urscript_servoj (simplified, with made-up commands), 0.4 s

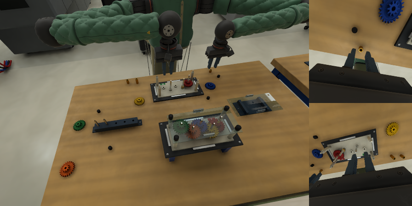R joints 102 50 -90 123 102 -94 76, 625 -165 156, 0 0 -100, -4 -100 0, 21. L joints 93 51 -92 138 -88 89 -96, 514 142 48, 0 0 -100, -4 -100 0, 28. Torso joints 556. Camera 1127 -302 587, -61 8 -79, 19 98 -5
right: servoj([1.7882, 0.8701, -1.5626, 2.1449, 1.7723, -1.6388, 1.3225])
right: rq_move(207)
left: servoj([1.6292, 0.8857, -1.5970, 2.4028, -1.5380, 1.5546, -1.6695])
left: rq_move(190)
set_torso([0.556])

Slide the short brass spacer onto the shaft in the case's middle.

right: servoj([1.7924, 0.9871, -1.5414, 2.0510, 1.7698, -1.7004, 1.1194])
left: servoj([1.6292, 0.8856, -1.5968, 2.4017, -1.5373, 1.5547, -1.6705])
